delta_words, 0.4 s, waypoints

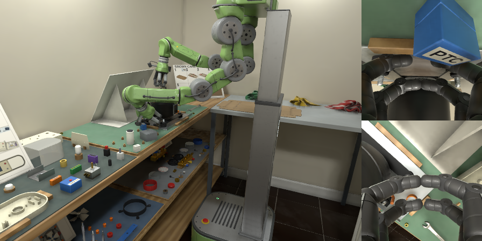R -127 252 1495, -17 98 -6, -34 -1 94, 0, tips 18 -7 130, 18 6 130, -18 11 129, -18 -7 129. L -135 398 1252, 29 71 64, -91 0 41, 21, tips 18 18 131, 18 -19 131, -18 -7 129, -18 6 130. Base. Camera 1248, 1 29 96, 100 -2 0

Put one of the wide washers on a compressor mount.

R right 0t500502499i500497499m500500499r500500500 L right 1 up 31 away 1 tipaway 0 close 15t500496498i500506498m500502499r500498499 B500500500
